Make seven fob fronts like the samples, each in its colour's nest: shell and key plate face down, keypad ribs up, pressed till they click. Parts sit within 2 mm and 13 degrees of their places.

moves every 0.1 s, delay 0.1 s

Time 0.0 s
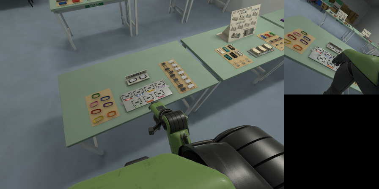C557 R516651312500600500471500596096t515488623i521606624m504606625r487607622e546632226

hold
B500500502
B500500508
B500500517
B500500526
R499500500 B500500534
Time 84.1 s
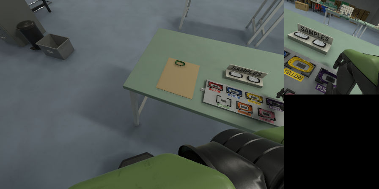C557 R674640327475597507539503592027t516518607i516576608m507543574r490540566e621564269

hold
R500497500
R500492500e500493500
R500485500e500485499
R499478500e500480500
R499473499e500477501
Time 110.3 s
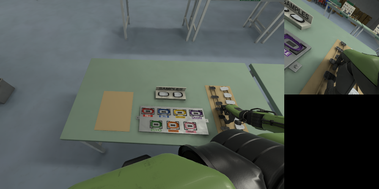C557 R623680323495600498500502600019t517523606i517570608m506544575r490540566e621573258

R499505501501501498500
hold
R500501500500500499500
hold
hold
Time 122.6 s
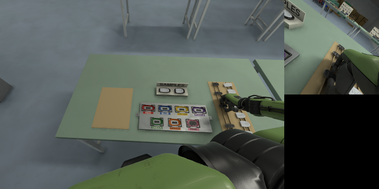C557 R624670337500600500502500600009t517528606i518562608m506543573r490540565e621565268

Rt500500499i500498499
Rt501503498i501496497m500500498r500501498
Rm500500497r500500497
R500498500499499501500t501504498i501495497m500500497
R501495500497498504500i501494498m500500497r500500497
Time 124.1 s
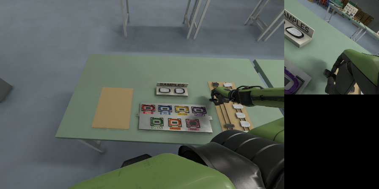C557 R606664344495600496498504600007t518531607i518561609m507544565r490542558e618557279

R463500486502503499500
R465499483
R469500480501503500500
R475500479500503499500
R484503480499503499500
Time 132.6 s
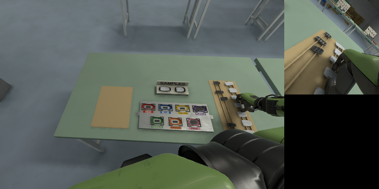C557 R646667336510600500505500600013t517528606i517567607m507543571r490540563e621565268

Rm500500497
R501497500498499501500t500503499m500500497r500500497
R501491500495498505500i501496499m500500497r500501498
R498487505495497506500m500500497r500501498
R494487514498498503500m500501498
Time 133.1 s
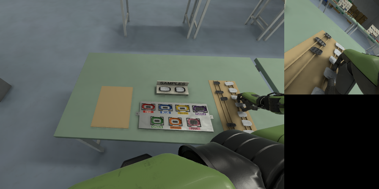C557 R646665336505600496503504600013t517528606i517567607m507543567r490541559e620563270

R486490520501499500500t501504499m500501498r500501499
R476493523502499499500
R465496522502499500500
R457499519503500500500
R453501514503500499500
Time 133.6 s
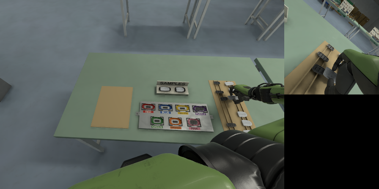C557 R634661346505600498501502600013t517528606i518567607m507544564r490542558e619557278

R453501508503500499500
R453500502
R454499497502501500500
R456499492502501500500
R458499487502501500500
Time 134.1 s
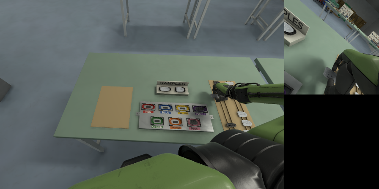C557 R609661349506600502502498600013t518528606i518567607m507544564r490542558e618555281

R459500481501501500500
R460500475500502501500
R465500473499502501500
R472501472499502501500
R481503475498502501500
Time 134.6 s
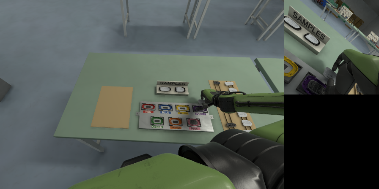C557 R588661337506600502505497600013t518528606i518567607m507544564r490542558e619558277

R489504480498502501500
R494504487
R497502494
R500500499499500500500
R500500500
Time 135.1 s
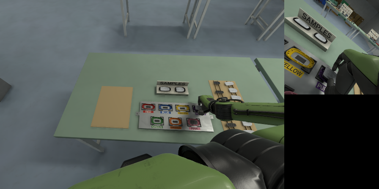C557 R584662330505600500508499600013t518528606i518567607m507544564r490542558e620563271

hold
R500501499
R501502499501500501500
R501504500
R500503500501500501500
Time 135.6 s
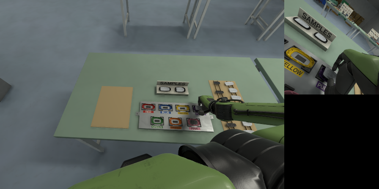C557 R584663330504600500508499600013t518528606i518567607m507544564r490542558e620563270

R499502500
R499501500500500501500
hold
hold
Rt500503499i500497499
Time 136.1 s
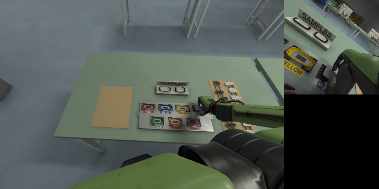C557 R584664330503600501508499600013t518528606i518567607m507544564r490542558e621565268

Rt500501500i500499500
Rt500499500i500501500
Rt500497500i500502500
Rt500496501i500504500
Rt499495500i499505500m500499504r500499503
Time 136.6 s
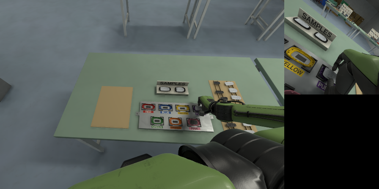C557 R584664330503600501508499600015t517526606i518568607m507544564r490542558e621565268

Rm500500506r500499505
Rm500499507r500499506
R500499500m500500506r500499505
R500497500499501499500
R499495500499501498500r500500502
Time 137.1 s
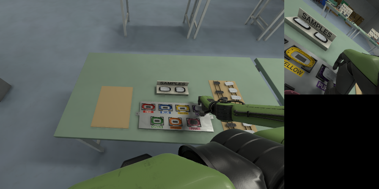C557 R584664330503600501508499600021t517522606i517572608m507543572r490540564e621565268

R499496500m500500501r500500501
hold
hold
Rt500504500i500496500
Rt501511500i501489500
Rt500502499i500498499
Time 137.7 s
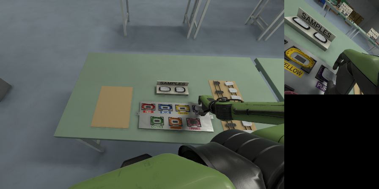C557 R584662330505600500509500600020t517522606i517572608m507543574r490540566e620562272

Rt501500500i500498500
Rt500504500i500496500
Rt500498500i501496500
Rt500501500i500498500
Rt500503500i500498500
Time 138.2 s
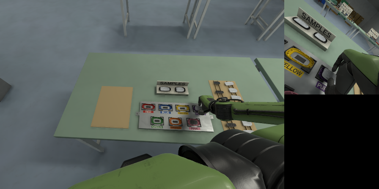C557 R584662330505600500509500600009t517529607i518563608m507543574r490540566e620562272

Rt500504500
Rt500504500
Rt500500499
Rt501502499i501497499m500500498r500500498
Rt500499500i500499500m500500501r500500501
Rt500502500i500497499m500500499r500500499
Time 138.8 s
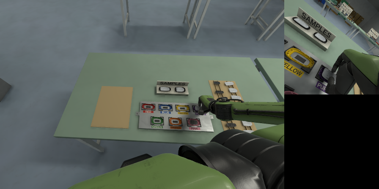C557 R584662330505600500509500600005t518532606i518561607m507543573r490540565e620562271

Rt500501501i500501501m499500502r500500501
R502501500t500502500i500498500m499500500
R504503500t500501500i500501500m500500501r500500501
R504505500500500501500i500501500
R502506500500500503500
R500506500500499504500
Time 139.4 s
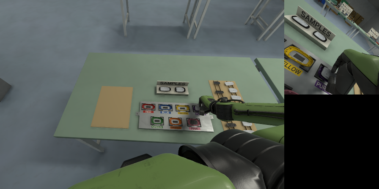C557 R585664330504600500509500600003t518534606i518560607m506543574r490540566e621563270

R500506500500499504500
R501505500t500499501i499501502
R501503500i499502503
R501499500499501497500
R501494499499501494500t501498503
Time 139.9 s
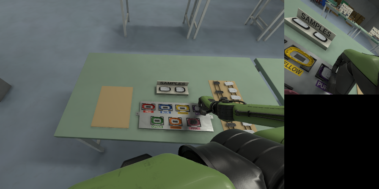C557 R585665330499600500508500600002t517534605i518559606m507543574r490540566e621565269

R501490500499502491500i499503503
R499487499499502491500t501500500
R498491499t500501499i500500499
R499496499500500498500
Ri500499499
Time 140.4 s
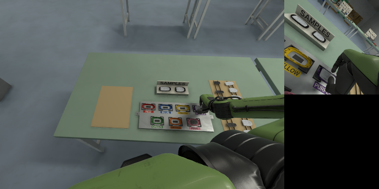C557 R585660330511599499511500599005t518533607i518562609m507543574r490540566e619557278

hold
Rt500495501i500504500
Rt499488501i499512499
Rt498486501i498515499
R500500500t498489501
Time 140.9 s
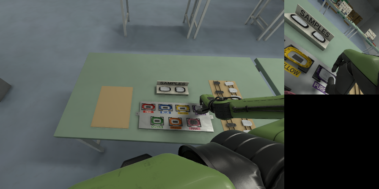C557 R585660329512599499510500599011t517529607i518565608m507543574r490540566e619558277

Rt498494499
Rt499497499
R500501500t500498499
R502505501500499502500t501499500
R503509501500497504500
